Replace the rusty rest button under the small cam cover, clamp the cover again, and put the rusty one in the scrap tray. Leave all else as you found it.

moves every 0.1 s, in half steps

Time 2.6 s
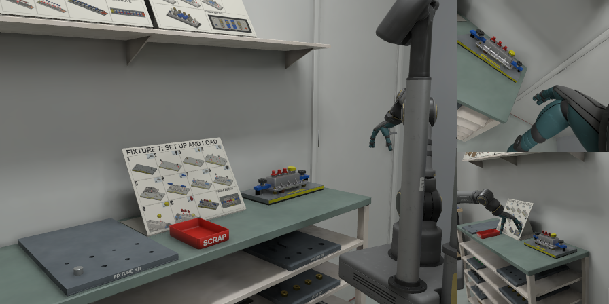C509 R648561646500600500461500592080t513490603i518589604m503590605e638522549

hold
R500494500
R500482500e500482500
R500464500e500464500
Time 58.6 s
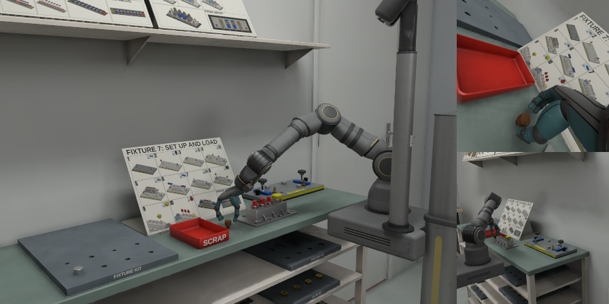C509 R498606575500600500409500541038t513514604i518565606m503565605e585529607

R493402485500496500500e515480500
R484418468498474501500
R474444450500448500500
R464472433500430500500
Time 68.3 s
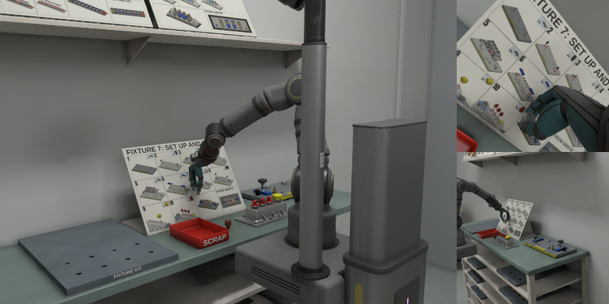C509 R472586592500600500445500583014t513524604i517551606m504552605e553505542

hold
hold
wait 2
R498500501
hold
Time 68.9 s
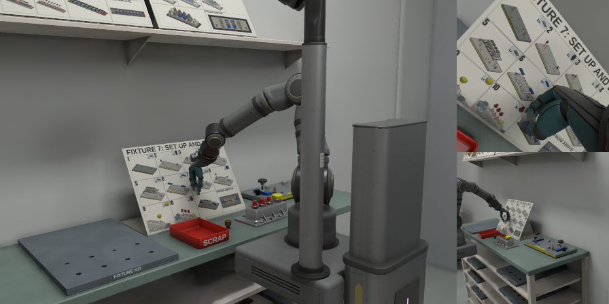C509 R472586592500600500445500583014t513524604i517551606m504552605e553505542

hold
R500498500
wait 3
B500495500
B500487500
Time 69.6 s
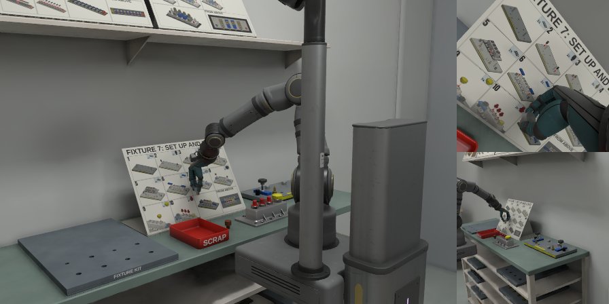C509 R472586592500600500445500584014t513524604i517551606m504552605e554505543

B500477500
B500468500
B500459500
B500451500
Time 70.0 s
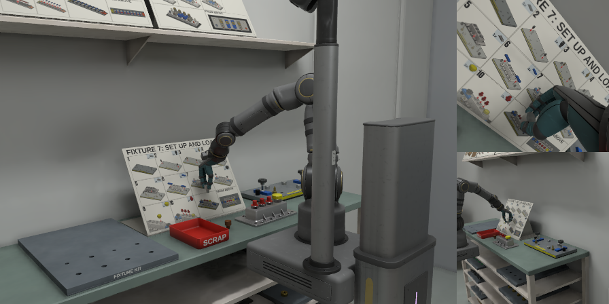C509 R482586601500600500445500584014t513524604i517551606m504552605e564505551

B500444500
B500439501
B500435501
B500432500
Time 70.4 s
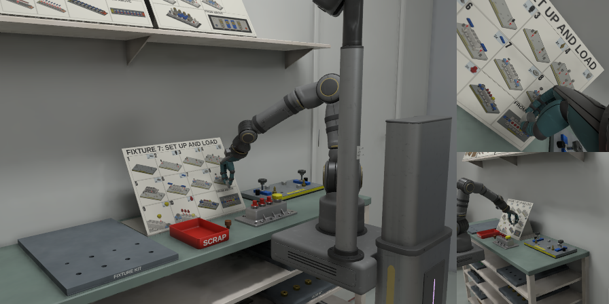C509 R501586617500600500445500583014t513524604i517551606m504552605e583505568

B501430500
B501429500
B500431500
Rm500496499 B500434500
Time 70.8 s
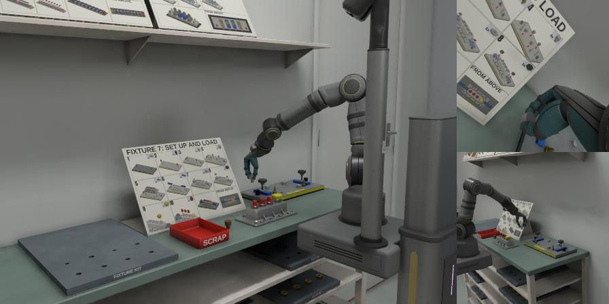C509 R524586637500600500445500583014t513524604i517551606m504552605e605505587

B500437501
B500442501
B500449500
B500456500
